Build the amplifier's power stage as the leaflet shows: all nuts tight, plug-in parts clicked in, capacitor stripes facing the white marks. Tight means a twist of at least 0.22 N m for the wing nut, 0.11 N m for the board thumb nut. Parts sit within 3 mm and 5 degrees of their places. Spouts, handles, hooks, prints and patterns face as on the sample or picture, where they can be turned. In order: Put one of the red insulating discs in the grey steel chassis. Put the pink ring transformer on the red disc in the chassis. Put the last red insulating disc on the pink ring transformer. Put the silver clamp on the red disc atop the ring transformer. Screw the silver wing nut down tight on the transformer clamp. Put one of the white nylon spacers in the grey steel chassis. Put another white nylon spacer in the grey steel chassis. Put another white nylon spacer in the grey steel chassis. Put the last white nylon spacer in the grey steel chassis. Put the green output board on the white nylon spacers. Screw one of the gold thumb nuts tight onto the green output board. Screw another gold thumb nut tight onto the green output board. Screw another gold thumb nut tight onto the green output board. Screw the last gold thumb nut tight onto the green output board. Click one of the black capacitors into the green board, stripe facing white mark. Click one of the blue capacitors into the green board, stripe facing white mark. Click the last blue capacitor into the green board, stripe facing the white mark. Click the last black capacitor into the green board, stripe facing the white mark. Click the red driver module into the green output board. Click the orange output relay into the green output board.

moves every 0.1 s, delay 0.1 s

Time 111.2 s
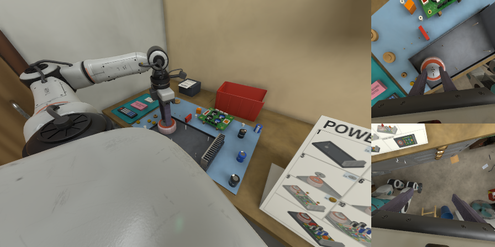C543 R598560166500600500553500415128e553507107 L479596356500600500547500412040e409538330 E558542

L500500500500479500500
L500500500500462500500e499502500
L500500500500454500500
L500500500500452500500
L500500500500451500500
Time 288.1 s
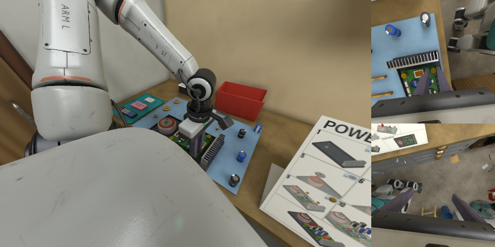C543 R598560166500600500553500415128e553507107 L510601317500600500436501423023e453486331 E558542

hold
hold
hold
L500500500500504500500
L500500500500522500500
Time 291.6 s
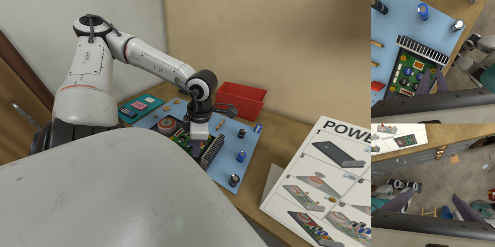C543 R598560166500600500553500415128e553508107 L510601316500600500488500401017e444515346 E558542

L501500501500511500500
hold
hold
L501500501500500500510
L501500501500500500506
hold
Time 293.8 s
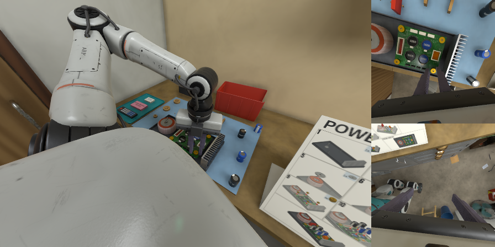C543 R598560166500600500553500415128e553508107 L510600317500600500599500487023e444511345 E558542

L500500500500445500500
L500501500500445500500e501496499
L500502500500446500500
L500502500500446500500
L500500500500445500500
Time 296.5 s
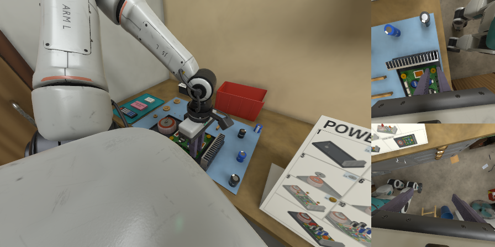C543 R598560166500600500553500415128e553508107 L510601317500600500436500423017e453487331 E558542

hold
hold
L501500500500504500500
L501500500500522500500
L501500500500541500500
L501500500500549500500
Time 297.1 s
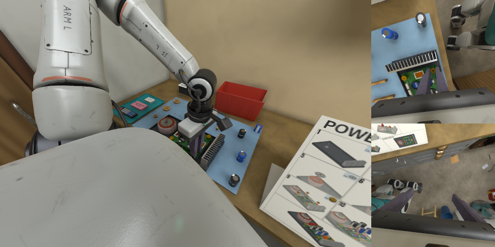C543 R598560166500600500553500415128e553508107 L510601317500600500425500433016e453488332 E558542

L500500500500551499500
L500500500500551500500
L500500499500551500500
L500500499500551500500
L500500499499551500500
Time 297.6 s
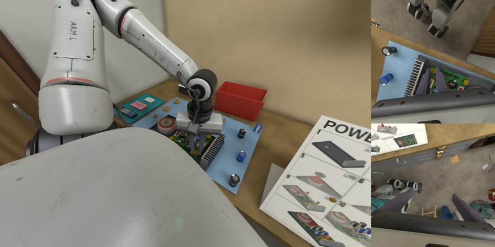C543 R598560166500600500553500415128e553507107 L510601317500600501403500523016e449496338 E558542

L499500500499552500500
L499500500500552500500
L499500500500551500500
L499500500500551500500
L499500500500551500500
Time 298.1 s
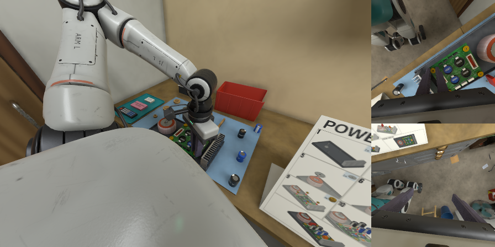C543 R598560166500600500553500415128e553508107 L510601317500600500456500590016e446502341 E558542

L499500500500551501500
L498500501500551501500
L498500501500551500500
L499500501500551500500e497510504
L499500501501551500500
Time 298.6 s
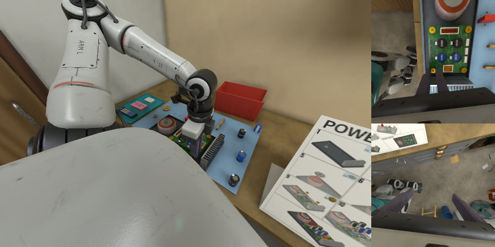C543 R598560166500600500553500415128e553508107 L510601316501600499557500582016e445507343 E558542

L499500502501552500500
L499500502501552501500
L499500502501551501500
L499500502501551500500
L500500502501551500500e499507503
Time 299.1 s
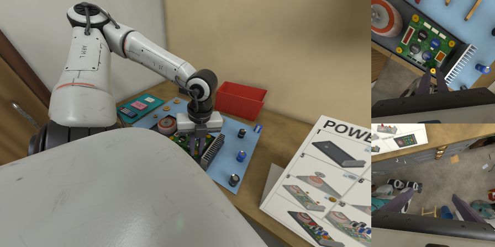C543 R598560166500600500553500415128e553508107 L510601316500600499600500498016e444510345 E558542

L500500502501552500500
L500500502500552500500
L500500502500551500500
L500500501501542500500
L500500501501532500500
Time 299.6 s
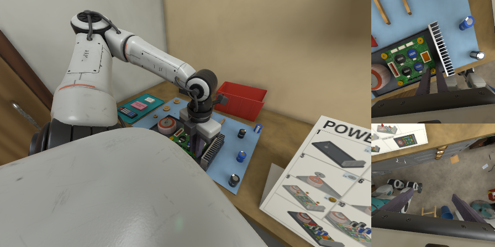C543 R598560166500600500553500415128e553508107 L510601316500600499564500423017e444514346 E558542

L499500501500521500500
L499500501500512500500
hold
L500500501
hold
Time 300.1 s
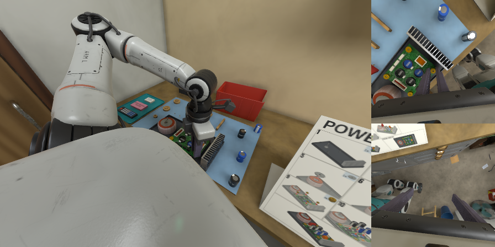C543 R598560166500600500553500415128e553508107 L510601316500600500525500403017e443514346 E558542

hold
L500500501501514500500
L500500501501528500500
L500500501500530500500e500505501
L500500501500526500500
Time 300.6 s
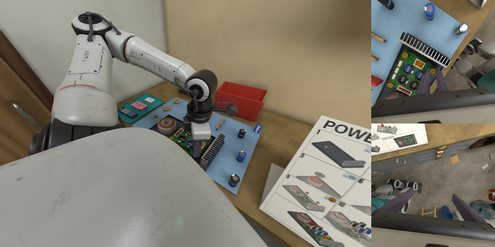C543 R598560166500600500553500415128e553508107 L510601316500600500498500400016e444514346 E558542

L500500501500520500500
L500500501501513500500
hold
hold
L500500501500501500510
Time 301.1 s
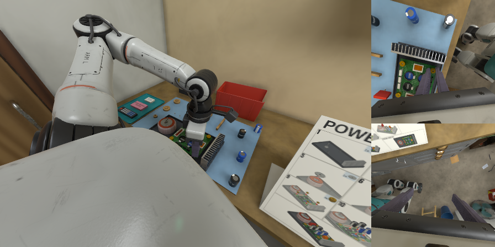C543 R598560166500600500553500415128e553508107 L510601316500600500474500403017e444515346 E558542

hold
hold
hold
hold
hold
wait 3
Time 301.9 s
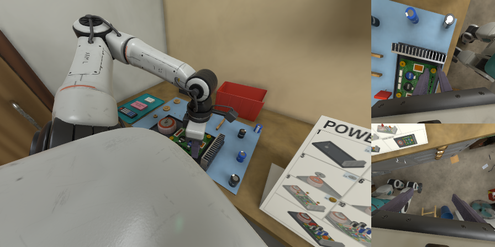C543 R598560166500600500553500415128e553508107 L510601317500600500474500404027e443515346 E558542

L500500499
hold
L500500499
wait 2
L500492500
L501482499500500500503
L506473496500501500500
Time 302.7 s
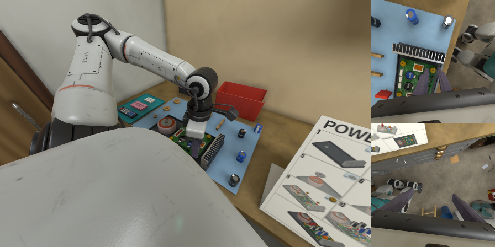C543 R598560166500600500553500415128e553508107 L510598316500600500474500404027e443515346 E558542

L512469490500502500509
L524479480500504500500
L536493471500506500503
L541503467500506501500e564476493
L541508467499506500500e562494496
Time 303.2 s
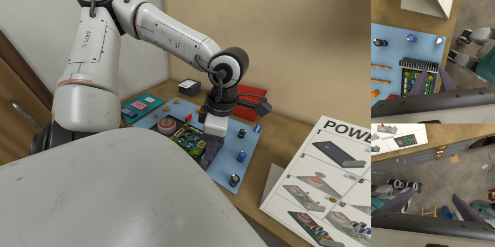C543 R598560166500600500553500415128e554507107 L520588308500600501468501405039e457500342 E558542

L539512467499506499500e558505497
L535514470499506499500e553507493
L524515480499504499500
L512515491
L504510497
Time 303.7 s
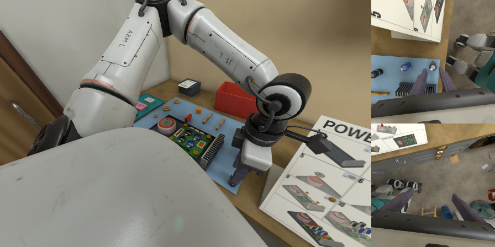C543 R598560166500600500553500415128e553508107 L539595292499600501458500409039e486500338 E558542

hold
hold
hold
L500506501
L500513501
L500516500
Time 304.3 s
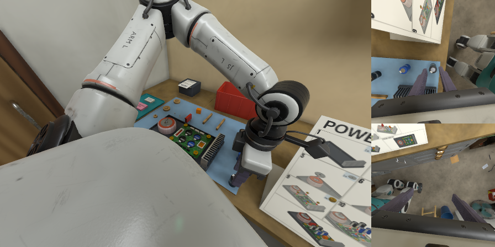C543 R598560166500600500553500415128e553508107 L540598291500600500458500409039e489501338 E558542

L500516500e506510503
L500514500e505511504
L500509500e503507503
L500504500
hold
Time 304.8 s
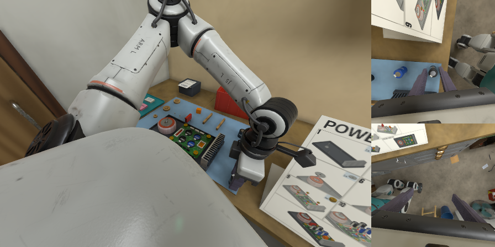C543 R598560166500600500553500415128e553507107 L540605291500600500458500409039e492505339 E558542

hold
L500500500500501500461
hold
L500500500500500500500
hold
hold
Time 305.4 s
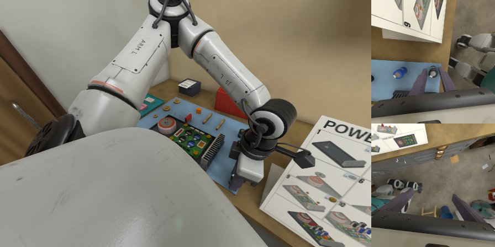C543 R598560166500600500553500415128e553508107 L540606291500600500458500409038e492505339 E558542

hold
hold
hold
L500493500
L499486501500499500500
L496480504500495500500
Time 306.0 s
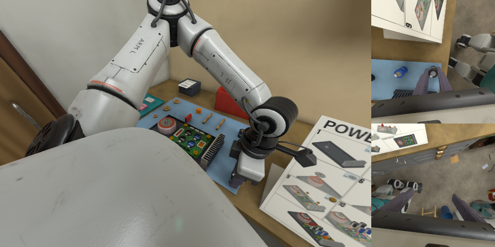C543 R598560166500600500553500415128e553508107 L540604291500600500458500409026e491505339 E558542

L493477507500490500500
L490479510500485500500
L488484512500482500500
L487486513500482501500
L486486513500482501500
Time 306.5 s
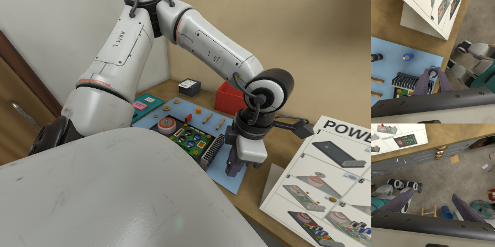C543 R598560166500600500553500415128e553508107 L535593296501600500482500402026e481500340 E558542

L486487513500482500500e476501504
L487488513500482500500e477502504
L488490514500482501500e479502503
L487492514501482501500
L487494513501481500500
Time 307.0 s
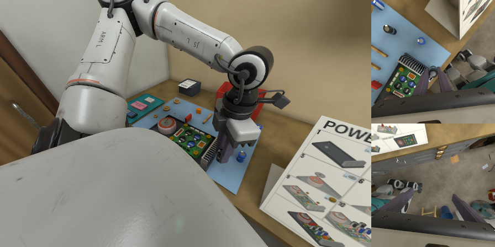C543 R598560166500600500553500415128e553508107 L528587304500600500516500401026e467500342 E558542

L487496513500481500500
L487498513500482500500
L487499513500482501500
L487499513500482501500
L487500513500482500500
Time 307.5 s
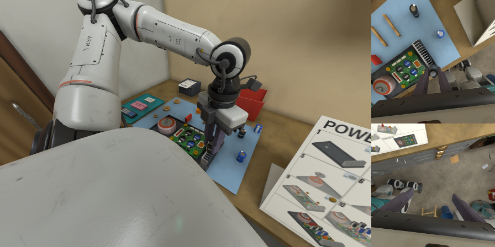C543 R598560166500600500553500415128e553508107 L521585311500600500550500413026e455503343 E558542

L487502513501482500500
L487502514501482500500
L487502513500482500500
L487503513500482501500
L487504513500481501500e484518502
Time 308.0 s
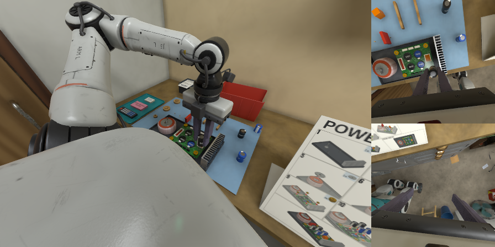C543 R598560166500600500553500415128e553508107 L513586318500600500577500436026e444510344 E558542

L487505513500481500500
L487506513501482500500
L487505513501482501500
L487505513500482501500
L487505514500482500500
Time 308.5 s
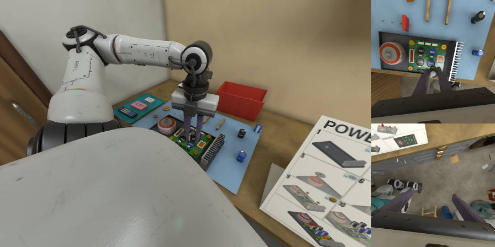C543 R598560166500600500553500415128e553508107 L506589326500600500594500467026e435521345 E558542

L487506514500482500500
L487506513501482500500
L487506513501482500500
L487507512500483501500
L491510509500487501500
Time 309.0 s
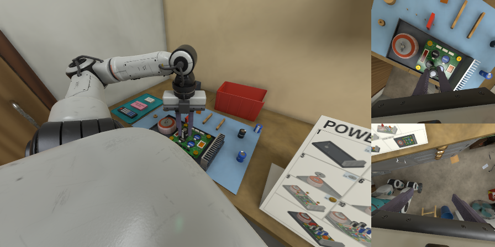C543 R598560166500600500553500415128e553508107 L499592333501600500600499501026e427538344 E558542

L495512506501492500500
L497509502
L499503500500499500500
hold
hold
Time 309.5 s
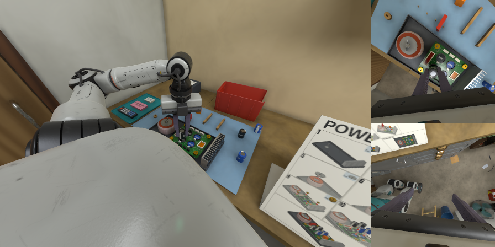C543 R598560166500600500553500415128e553508107 L497596335500600500599500512026e424547342 E558542

L501502500500501500500
L501505500
L501507500
L500508500
L500508500
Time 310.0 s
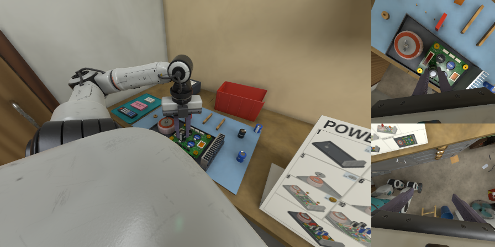C543 R598560166500600500553500415128e553508107 L497598335500600500599500511026e424546342 E558542

L500507500
L500508500
L500511500
L500513500
L500515500
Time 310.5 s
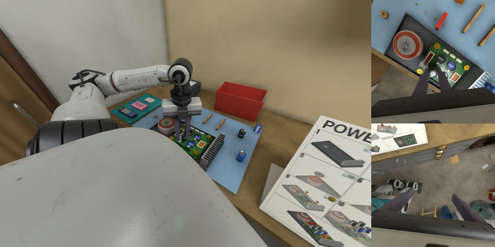C542 R598561166500600500553500415128e554508108 L497600336500600501599500511026e424548342 E558542

L500515500
hold
hold
L501511500
L501507500
L501503500
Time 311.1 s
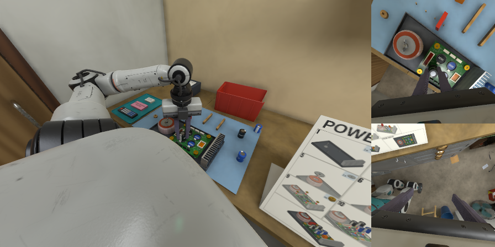C542 R598560166500600500553500415128e554508107 L497600336500600501599500511026e424547342 E558542

L501499500
hold
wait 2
L501499500499500500511
hold
hold
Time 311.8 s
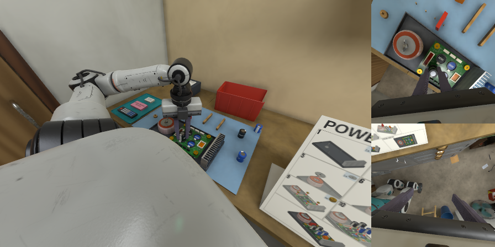C543 R598560166500600500553500415128e553507107 L497600335500600500599500511026e424548342 E558542

hold
hold
hold
hold
hold
L500495500
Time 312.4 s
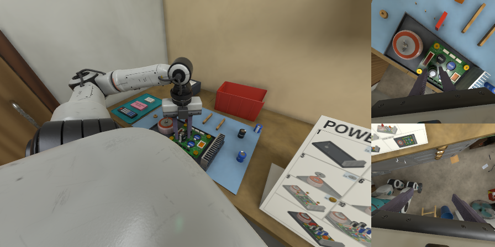C543 R598560166500600500553500415128e553508107 L497599335500600500599500511037e424547342 E558542

L500489500
L500481500
L501475500
L511477496500502500500
L523484491500504500500e519445507
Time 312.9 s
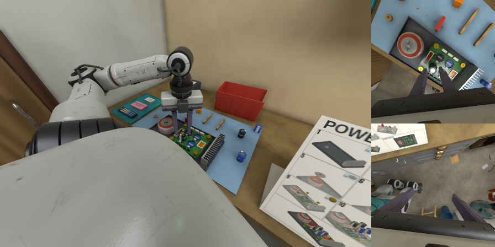C543 R598560166500600500553500415128e553508107 L498592335500600500599500511037e425543343 E558542

L535492487500505500500e531433505
L544499484500507500500e544437504
L547502483500507500500e552447501
L547502482499507499500
L547502483499508499500
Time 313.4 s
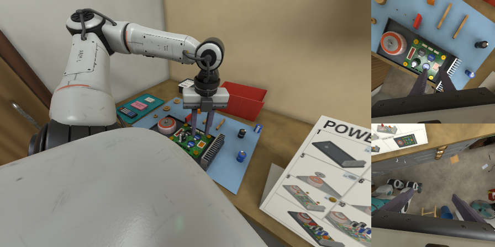C543 R598560166500600500553500415128e553508107 L517587328499600501600501501037e445510345 E558542

L547503483499508499500
L548505482500507498500
L547507482500507498500
L544511484499507499500
L538516486499506499500
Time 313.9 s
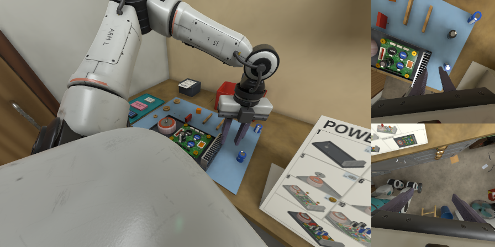C543 R598560166500600500553500415128e553508107 L542589318499600501599501487037e475499340 E558542

L525517492500504499500
L512515497500502499500
L504509499
hold
hold
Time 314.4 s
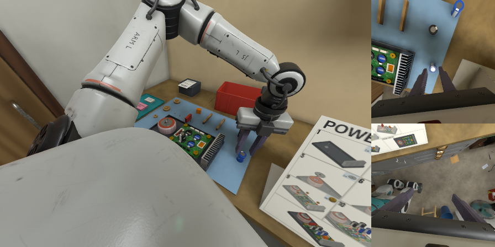C543 R598560166500600500553500415128e553508107 L554597314499600500598501480037e489501337 E558542

hold
L500506501
L500512501e502508504
L500516500
L500516500
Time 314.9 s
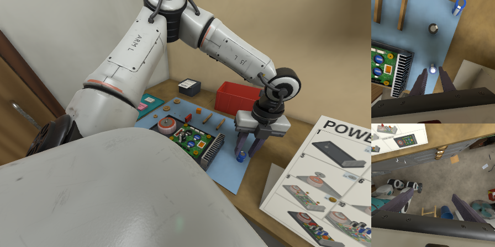C543 R598560166500600500553500415128e553508107 L554600314500600500598500481037e490502338 E558542

L499514500
L500509500
L500505500
hold
hold
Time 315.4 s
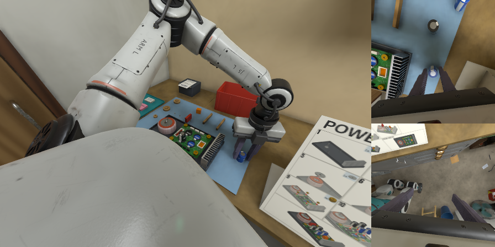C543 R598560166500600500553500415128e553508107 L554606314500600500598500480037e492505339 E558542

L500499500500500499462
hold
L500500500
hold
hold
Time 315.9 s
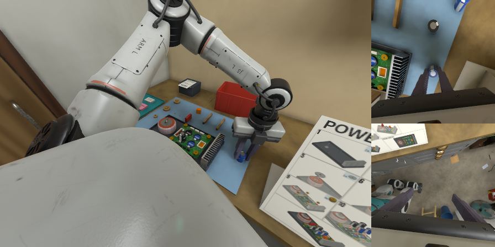C543 R598560166500600500553500415128e554508107 L554605314500600500598500481029e491504339 E558542

hold
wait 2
L500493500
L499486501
L494478502500495500500
L488474503500489501500
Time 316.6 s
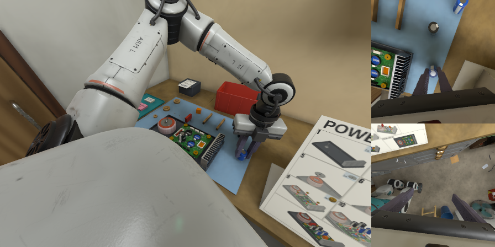C543 R598560166500600500553500415128e553508107 L553601314500600500598500481026e490503339 E558542

L483476505500485501500e477491502
L479480506500482500500
L478482507500481500500
L478483507500481501500
L479486506500481501500
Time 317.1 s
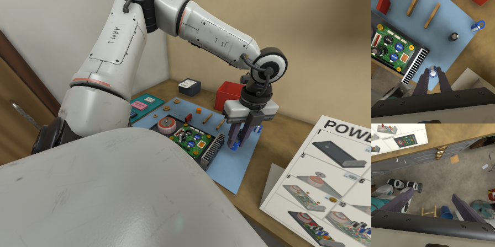C543 R598560166500600500553500415128e554508107 L543589317501600500599499513026e477498339 E558542

L479490506500481501500
L478493506500482500500
L478495507500482500500
L479497507500481501500
L479499506500481501500
